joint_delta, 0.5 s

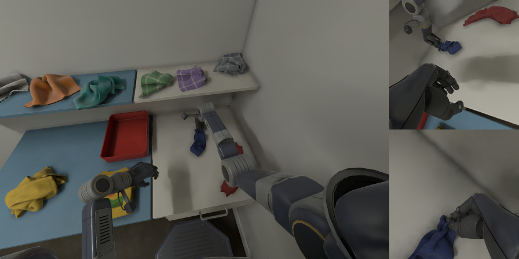R joints -7 44 0 41 -4 -57 9, 652 -137 788, -17 0 -99, 99 0 -17, 0, tips 15 48 123, 23 55 127, 2 48 126, -12 47 121, -27 49 109. L joints 6 -13 3 115 37 -79 -59, 359 132 852, 6 -7 -100, -64 76 -9, 23, tips 15 -28 124, 21 -66 125, 4 -66 125, -12 -66 121, -28 -68 109. Torso joints 636. Base. Head -10 52. Camera 112 -18 1490, 60 -10 -79, -17 -98 0

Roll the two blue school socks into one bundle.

R495445498624486470519500t507537477i495473487m504488493r500500500l500501500 L504500507500506493491501t500500500m500501500r500500500l500500499
